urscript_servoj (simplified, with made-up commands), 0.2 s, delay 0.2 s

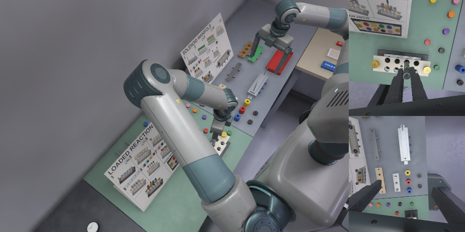R joints 101 81 -82 129 -77 103 -36, 405 -433 323, 0 0 -100, -100 8 0, 128. L joints 117 -2 -120 127 -83 49 -37, 361 -53 181, -1 0 -100, 40 -92 0, 16. Torso joints 810. Base. Camera 153 405 1095, 38 -37 -85, -71 -70 -1
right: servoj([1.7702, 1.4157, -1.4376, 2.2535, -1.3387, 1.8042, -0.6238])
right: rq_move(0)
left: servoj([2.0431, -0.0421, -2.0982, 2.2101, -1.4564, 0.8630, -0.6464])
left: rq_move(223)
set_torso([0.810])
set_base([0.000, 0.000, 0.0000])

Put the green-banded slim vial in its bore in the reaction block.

right: servoj([1.7710, 1.4155, -1.4369, 2.2540, -1.3374, 1.8052, -0.6229])
left: servoj([1.9381, -0.0994, -2.2050, 2.1823, -1.6325, 0.8103, -0.5425])
left: rq_move(255)
set_base([0.000, 0.000, -0.0001])
